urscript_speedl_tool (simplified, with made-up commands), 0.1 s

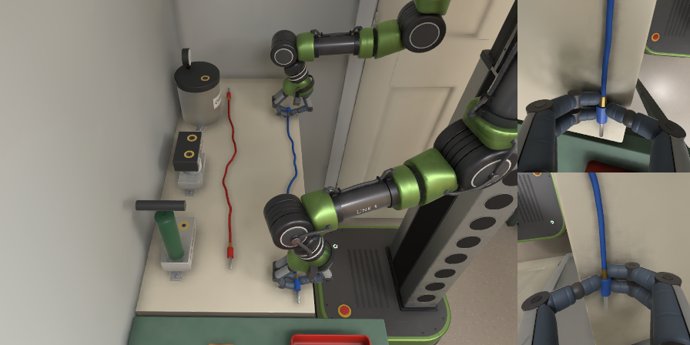R 89 804 947, -21 98 2, -98 -21 2, 6, tips 0 -11 125, 12 12 130, -12 14 130. L 79 804 385, -17 98 -1, 98 17 -2, 6, tips 0 10 125, 12 -12 130, -12 -14 131. Base. Camera 1662, 0 75 66, 100 0 0

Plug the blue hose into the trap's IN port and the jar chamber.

right: speedl(in_tool([0.001, 0.050, -0.050, -0.39, 0.37, 0.08]), a=5)
right: rq_move(255)
right: set_thumb([0.000, 0.000, 0.000])
right: set_index([0.000, 0.000, 0.000])
right: set_middle([0.000, 0.000, 0.000])
left: speedl(in_tool([0.004, -0.057, -0.049, 0.36, 0.36, -0.07]), a=5)
left: rq_move(255)
left: set_thumb([0.000, 0.000, 0.000])
left: set_index([0.000, 0.000, 0.000])
left: set_middle([0.000, 0.000, 0.000])
set_base([0.000, 0.000, 0.00])
